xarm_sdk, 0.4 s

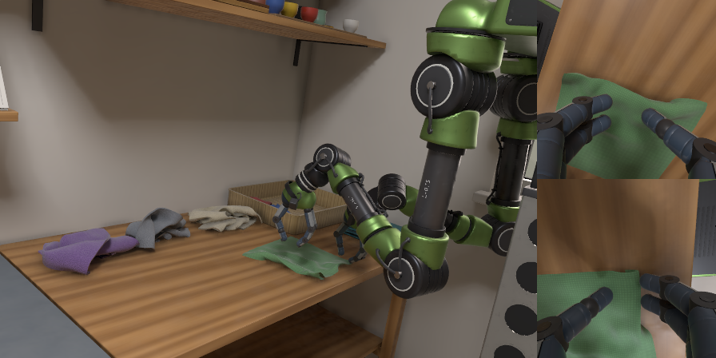R 369 -12 29, 11 0 -99, -99 2 -11, 27, tips 0 -22 145, 12 21 147, -12 21 146. L 435 176 92, 0 0 -100, 92 39 0, 29, tips 0 24 145, 12 -22 147, -12 -22 147. Base. Camera -283 1156 533, 63 -74 -23, -74 -66 13
right.set_servo_cartesian([368.5, -11.6, 29.1, -173.6, 0.3, -91.1])
right.set_gripper_position(179)
right.move_thumb(0.0, -22.3, 145.5)
right.move_index(11.5, 21.4, 146.6)
right.move_middle(-11.5, 21.2, 146.3)
left.set_servo_cartesian([434.6, 176.3, 91.7, -179.8, 0.0, 112.7])
left.set_gripper_position(196)
left.move_thumb(0.0, 23.8, 145.3)
left.move_index(11.5, -22.4, 146.8)
left.move_middle(-11.5, -22.4, 146.7)
base.move(0.0, 0.0, 0.0)

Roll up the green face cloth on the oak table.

right.set_servo_cartesian([386.4, -11.5, 54.6, -177.8, 0.2, -91.2])
right.set_gripper_position(185)
right.move_thumb(0.0, -22.9, 145.6)
right.move_index(11.5, 22.2, 146.6)
right.move_middle(-11.5, 22.0, 146.3)
left.set_servo_cartesian([487.4, 186.0, 82.3, -179.8, 0.1, 105.3])
left.set_gripper_position(197)
left.move_thumb(0.0, 23.4, 145.3)
left.move_index(11.5, -22.0, 146.8)
left.move_middle(-11.5, -22.9, 146.7)
base.move(0.0, -0.1, 0.0)
